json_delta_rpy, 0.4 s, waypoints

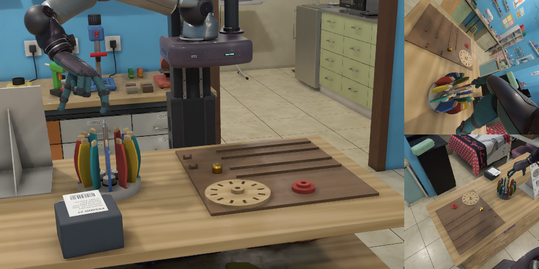R 587 -398 209, 22 -12 -97, 48 88 0, 96, tips 15 -12 123, 23 106 124, 6 105 125, -10 40 66, -21 39 60. Base. Camera 1966 -395 561, -93 20 -30, 21 98 -3

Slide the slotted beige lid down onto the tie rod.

{"arm": {"position": {"x": 13.6, "y": 26.1, "z": 15.8}, "rotation": {"roll": 0.7, "pitch": 0.8, "yaw": -6.7}, "grip": 0.76, "thumb": {"thumb_x": 0.0, "thumb_y": 16.2, "thumb_z": 1.3}, "index": {"index_x": 0.0, "index_y": -16.4, "index_z": 1.3}, "middle": {"middle_x": 0.1, "middle_y": -12.0, "middle_z": -0.1}, "ring": {"ring_x": -0.1, "ring_y": -0.1, "ring_z": -0.4}, "little": {"little_x": 0.3, "little_y": -0.1, "little_z": 0.1}}}
